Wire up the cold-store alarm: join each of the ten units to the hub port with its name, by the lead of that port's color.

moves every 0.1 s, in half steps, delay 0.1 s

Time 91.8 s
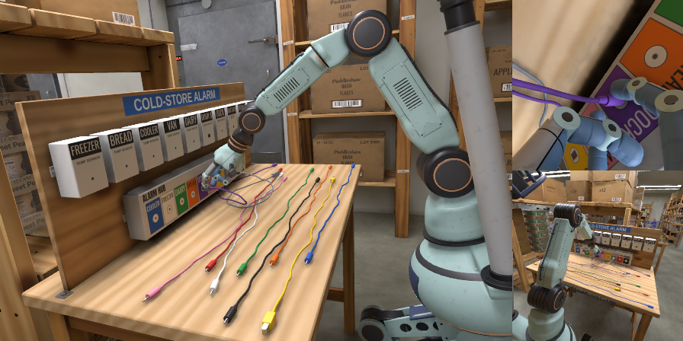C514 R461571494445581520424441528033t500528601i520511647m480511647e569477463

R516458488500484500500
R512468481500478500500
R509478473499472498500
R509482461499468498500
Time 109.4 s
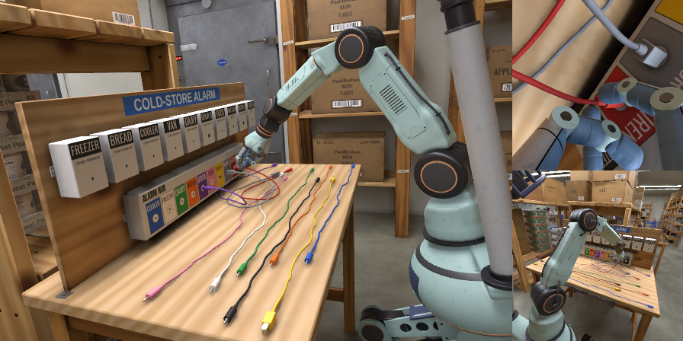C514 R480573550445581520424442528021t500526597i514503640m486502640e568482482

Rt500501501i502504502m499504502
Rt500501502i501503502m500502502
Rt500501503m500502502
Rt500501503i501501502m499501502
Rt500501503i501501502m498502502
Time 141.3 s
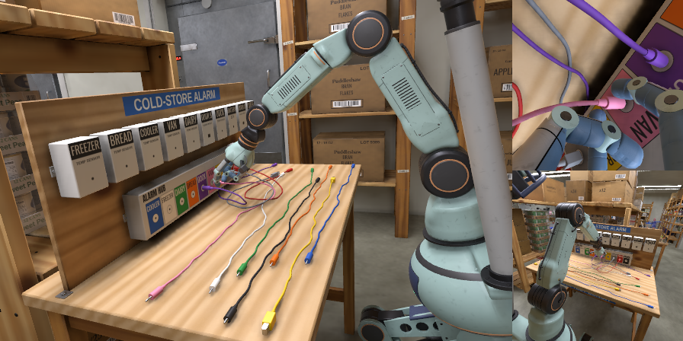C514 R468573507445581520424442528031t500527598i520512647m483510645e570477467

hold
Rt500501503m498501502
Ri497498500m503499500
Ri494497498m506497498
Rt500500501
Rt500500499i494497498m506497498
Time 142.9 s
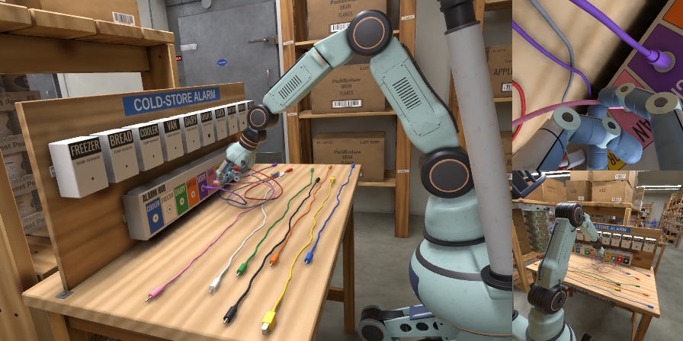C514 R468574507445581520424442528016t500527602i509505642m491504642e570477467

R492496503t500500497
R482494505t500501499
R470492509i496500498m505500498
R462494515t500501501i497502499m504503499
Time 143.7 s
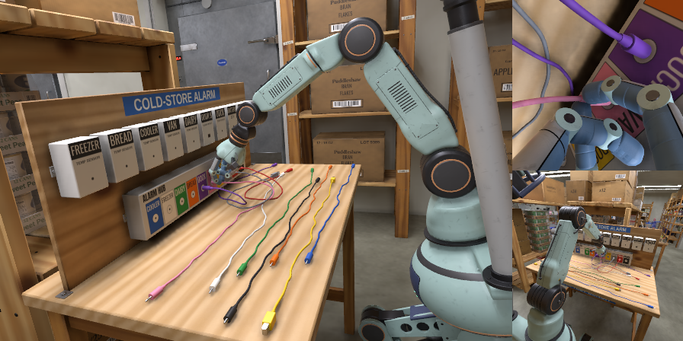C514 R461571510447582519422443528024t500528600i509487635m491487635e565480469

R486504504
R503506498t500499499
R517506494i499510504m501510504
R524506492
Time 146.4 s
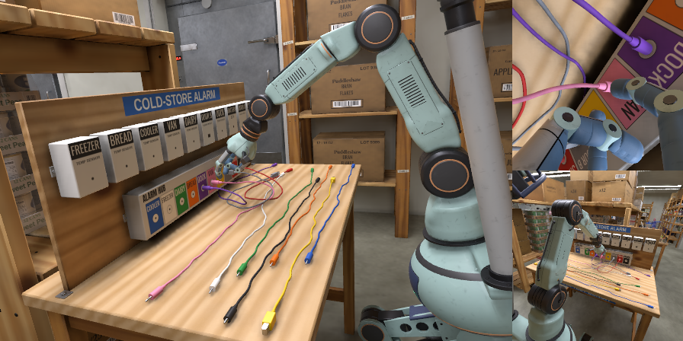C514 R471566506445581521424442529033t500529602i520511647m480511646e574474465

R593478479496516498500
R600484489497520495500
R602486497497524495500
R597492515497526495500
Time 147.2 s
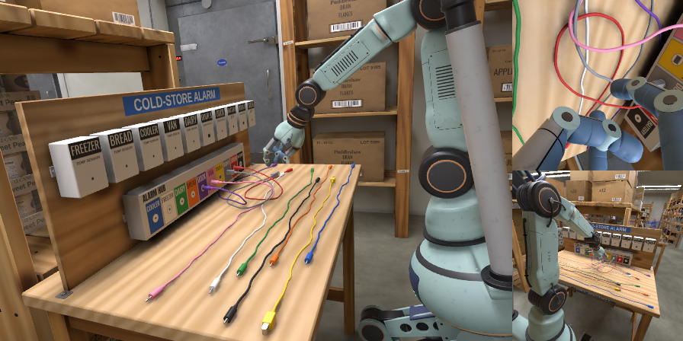C514 R511561511458585533437447556033t500529603i520511647m480511646e602466452

R532532591497534495500
R516540596497534495500
R502544593497534495500
R493552590497534495500
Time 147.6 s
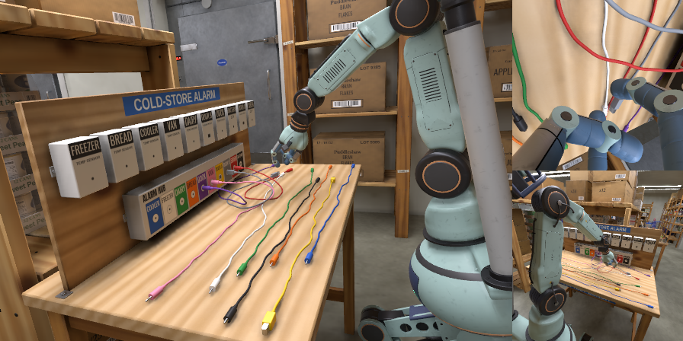C514 R518569531470587539451451572033t500528603i520511647m480511646e593467456

R484558583497534495500
R480560569497532495500
R479556549498528497500
R482544528499522498500
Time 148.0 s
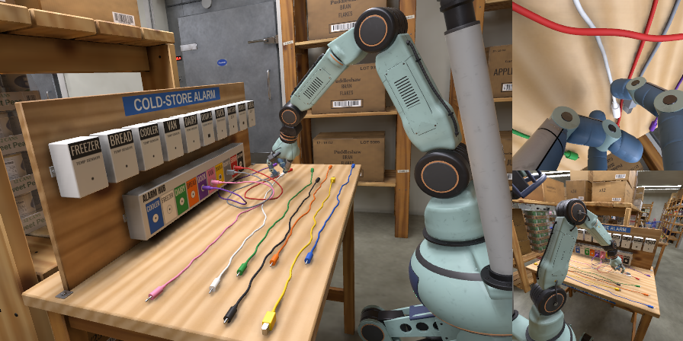C514 R515581547484590541469456584033t500529603i520511647m480511646e578474470

R487532513499516498500
R498520504
R511508498
R528502492
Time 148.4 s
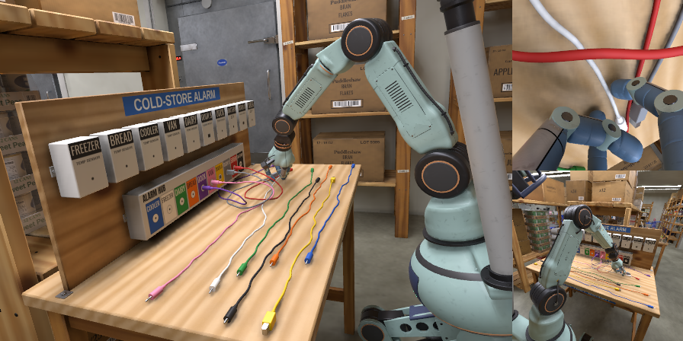C514 R513587550488590542477456587034t500528603i520512647m480511646e571478476

R539502490i500499499
R544502487i499498499
R546502487499502498500i499497498
R545500488
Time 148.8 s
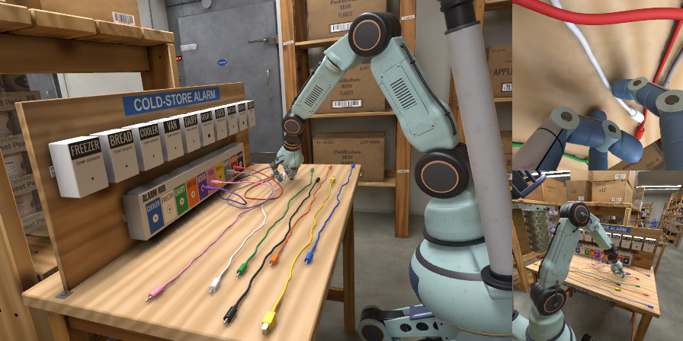C514 R521587547488590542477456587034t500529603i520512647m481512646e575476473

R542502488i498497499m499499501
R537500488500500500500
R530500491i499500501
R516490499503500501500i500501502m498498501
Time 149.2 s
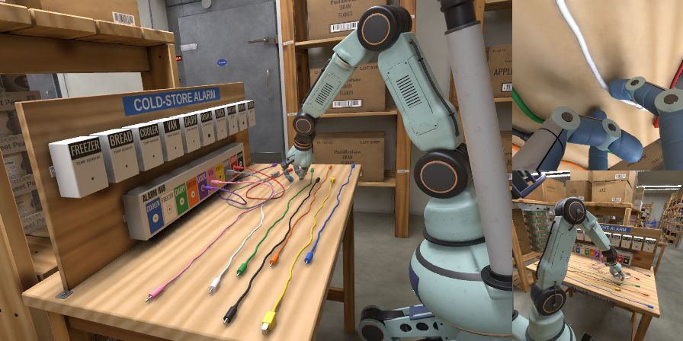C514 R530587545488590542477456587032t500528603i519509645m481512647e580473470

R502476506507500500500i501502501
R487464517511500502500m500499500
R477460531512500504500m501501499
R472460539512500504500
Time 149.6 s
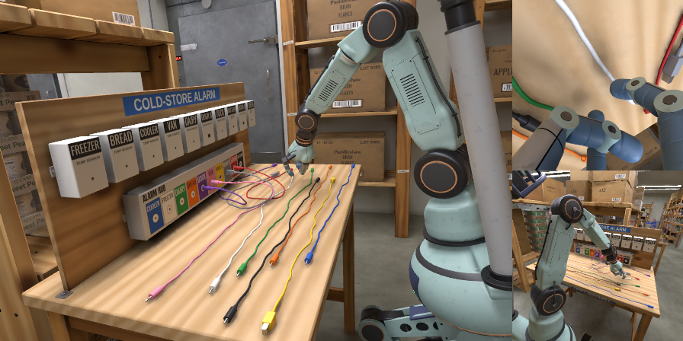C514 R529581547487587548478451584034t500529603i519511647m479510648e582472467

R472464541514500503500
R476468537513500501500
R479474527508500502500
R488484515506500501500
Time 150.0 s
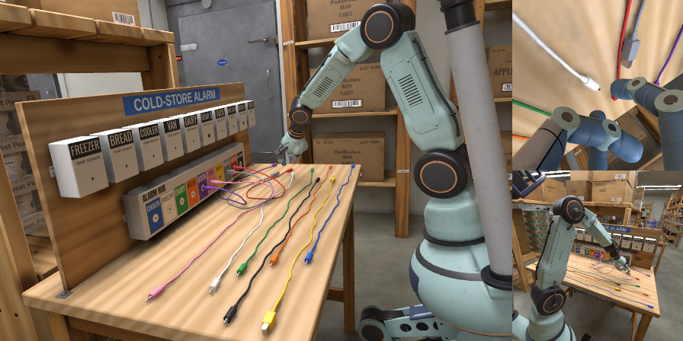C514 R524573556486582555479443580033t500529603i520511647m480511647e581472468

R496494505503500501500
hold
hold
R502508503501510502500
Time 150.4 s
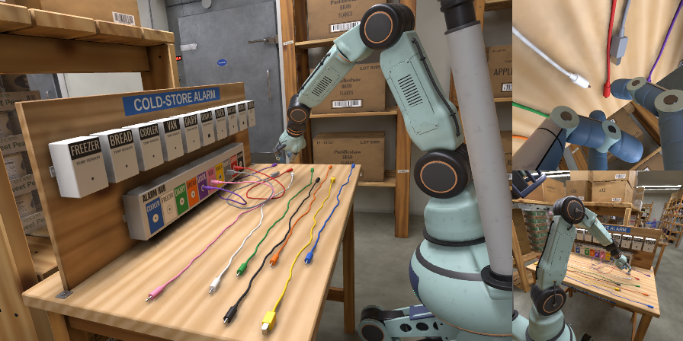C514 R523572557485581556479442579033t500528603i520511647m480511647e581473469

R504518507503518501500
R505526508502524499500
R506528510503530501500
R508528509504532500500
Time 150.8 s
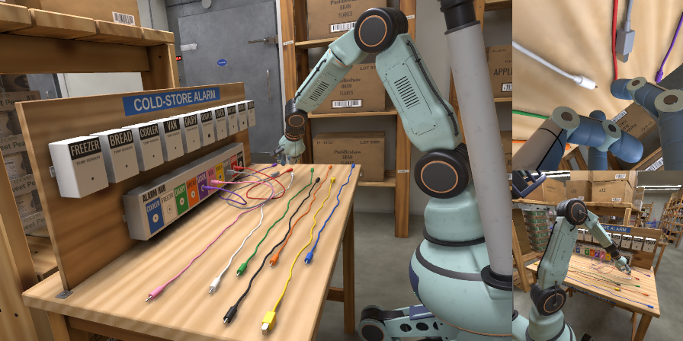C514 R524576559493581559491441580033t500529603i520511647m480511647e578474471

R508530509504530500500
R506534510503522501500
R504538507500512500500
R504532502
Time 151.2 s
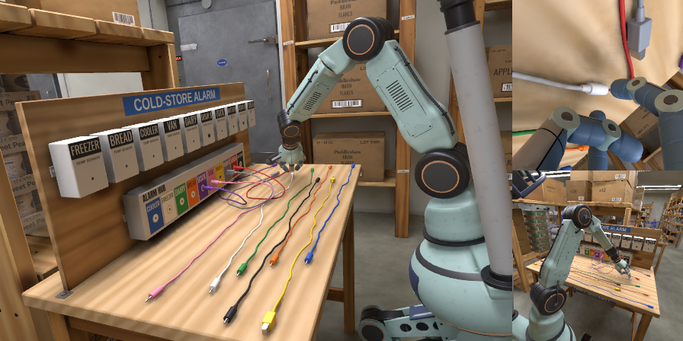C514 R526583561505579561506439579033t500528603i520511647m480511647e572478475

R503522501
hold
R500504500
hold
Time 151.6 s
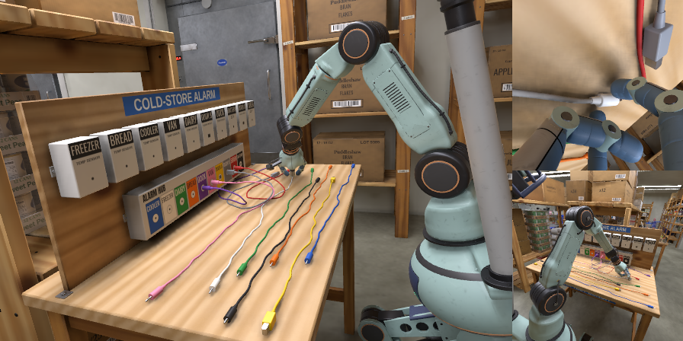C514 R526587561505579561507439579033t500529603i520511647m480511647e570480478

hold
Ri491495500m508496500
Ri478487488m522488490
Ri477487487m523487487
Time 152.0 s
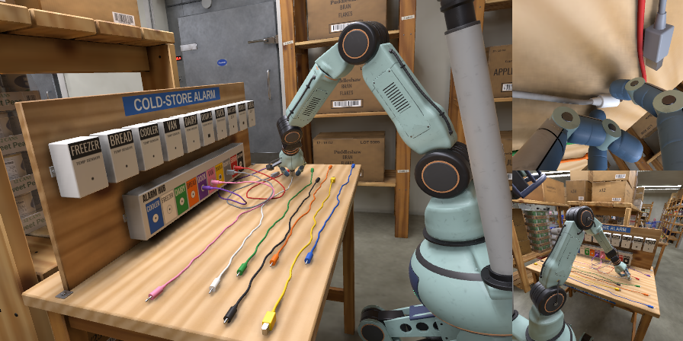C514 R526587561505579561507439579029t500528603i517510647m483510647e570480478

R500500500i478486484m522487485
Ri477490483m523490483
Ri476492483m525493483
Ri476494483m525496483
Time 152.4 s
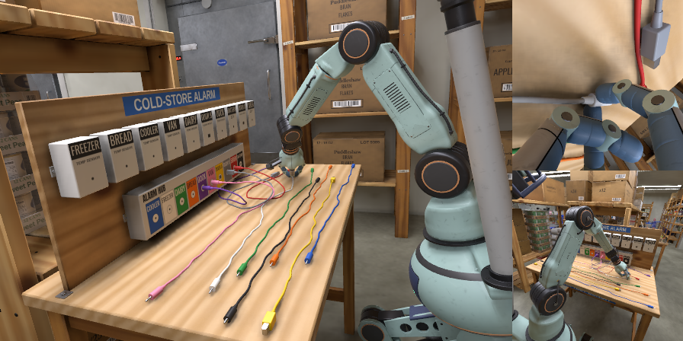C514 R526587561505579561507439579018t500529603i511500642m489500642e570480477

hold
hold
R518496491
R540484482500496500500
R557470471500488500500
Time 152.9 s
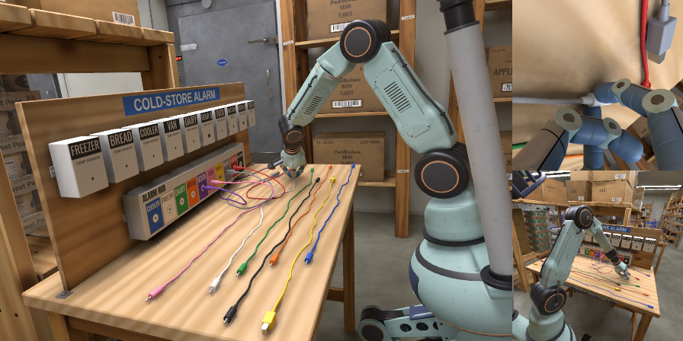C514 R529586560505579561507439579018t500529603i511499642m489500642e571479477

R567462460500482500500
R566456444500476500500
R559452432499470498500
R538452422497468499500
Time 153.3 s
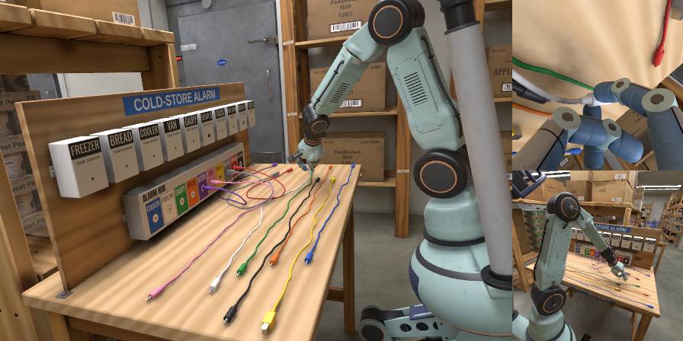C514 R542577550495579561494439579018t500529603i511498642m490500642e585470465

R519454414497468499500
R496460411500468500500
R474466410500468500500
R457472413499470498500
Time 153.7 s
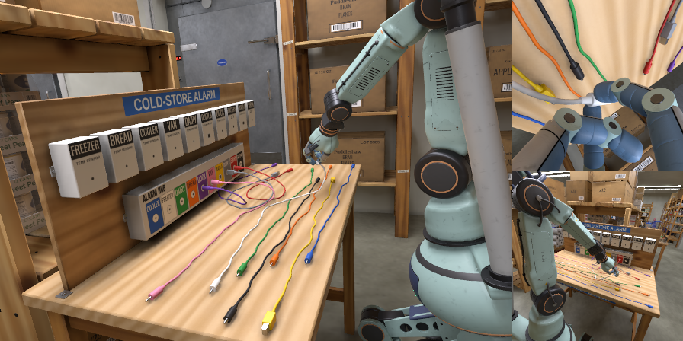C514 R544568531481579558475439575018t500528603i511498642m490500642e604466447

R447478415497472499500
R437482419497474499500
R432484422497474499500
R426486424497476499500
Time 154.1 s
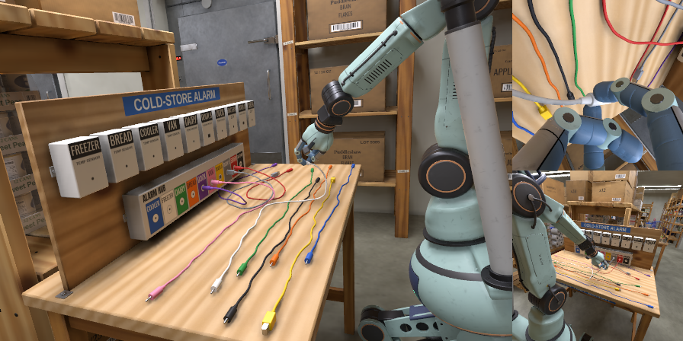C514 R533563513470579553460439568018t500529603i511498642m490500641e615466445

R425490427498478501500
R423494430498478501500
R420496432498478501500
R418498434500478500500
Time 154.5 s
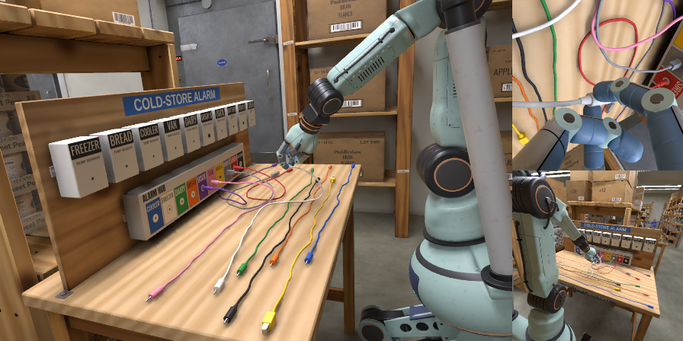C514 R516561497462580547449440561018t500528603i512497642m490500641e614465452

R417498436500478500500
R417500439498478501500
R418502441498480501500
R416504442498480501500
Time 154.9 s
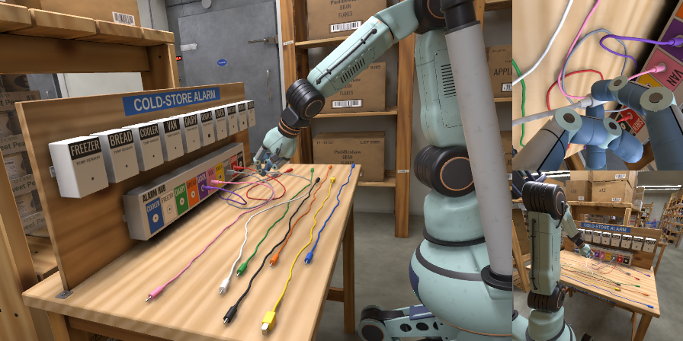C514 R498560483455580540440440553017t500529603i512495641m492502641e603466457

R413506441498478501500
R415508445498480501500
R415510447498480501500
R413512448500478500500
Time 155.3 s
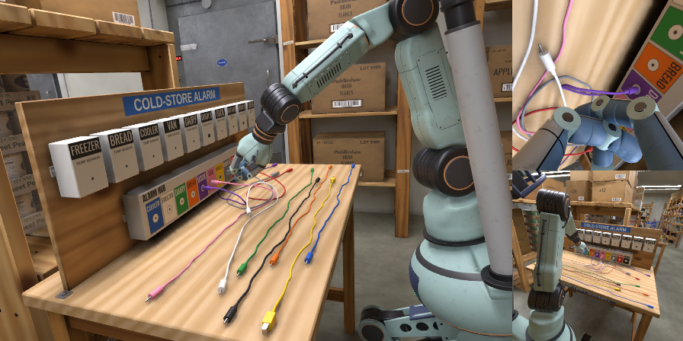C514 R479562470450580533433440544016t500529603i490490625m504504636e588469458

R413514448501478502500
R421514453499482503500
R434512463498484501500
R447508472498488501500
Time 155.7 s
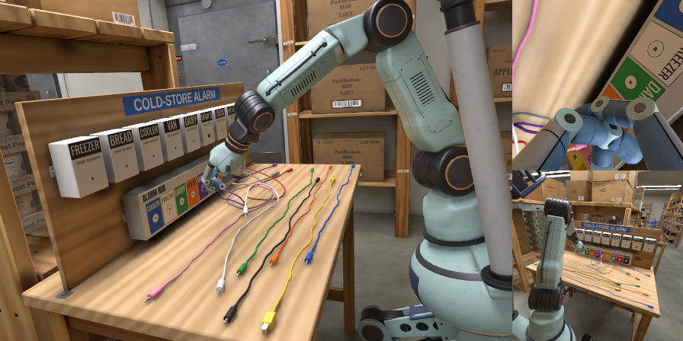C514 R461565459446580525427440533016t500529602i490490625m504504636e573474455

R465506482499492503500
R482504490501494502500
hold
hold
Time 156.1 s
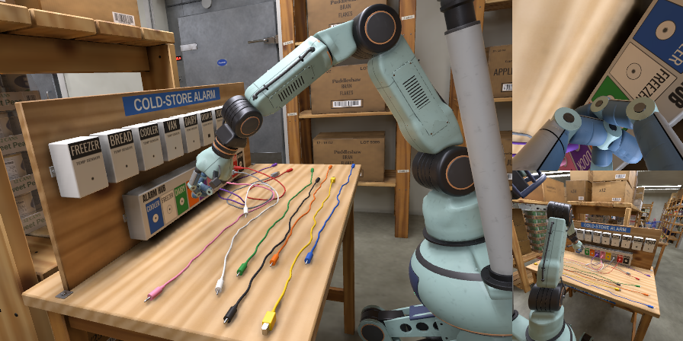C514 R455566456444580522425440529016t500529602i490490625m504504636e567477454

hold
Ri509509513m482504511
Ri520515518m476508511
Ri520515517
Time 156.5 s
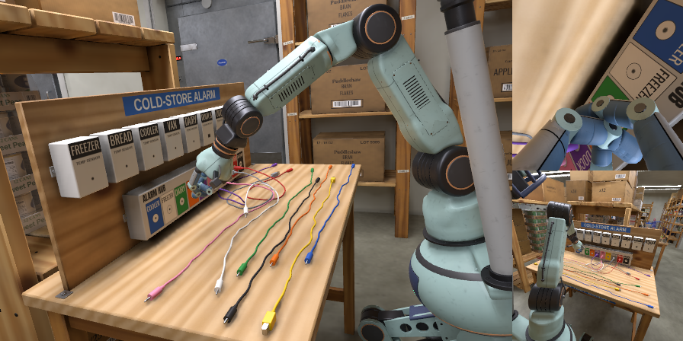C514 R455566456444580522426440529014t500529602i492493630m499505640e567477454

Ri520513512
Ri516510507m495502501
hold
hold
